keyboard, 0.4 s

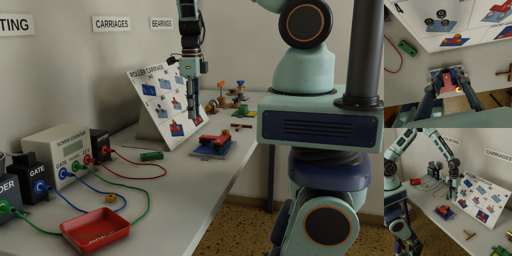R -1 277 1168, 1 100 1, 27 -1 96, 36. Base. Camera 1206, -1 28 96, 100 3 0

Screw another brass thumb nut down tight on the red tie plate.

> a56 r12 s39 i1 q16
